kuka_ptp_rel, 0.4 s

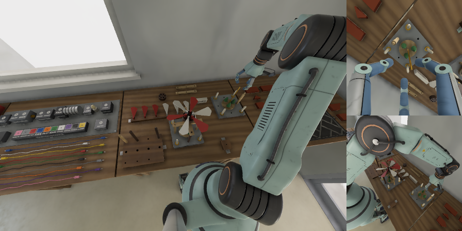R joints 32 39 77 2 61 -138, 506 -316 233, 0 -1 -100, -25 97 -1, 54, tips 0 -36 146, 30 17 146, -30 17 146. Torso joints 318. Base. Camera 35 200 754, 51 -7 -86, -15 -99 0

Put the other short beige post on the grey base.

PTP_REL {A1 -8.54, A2 -8.50, A3 11.07, A4 -0.29, A5 -2.79, A6 1.65}
GRIP(54.1)
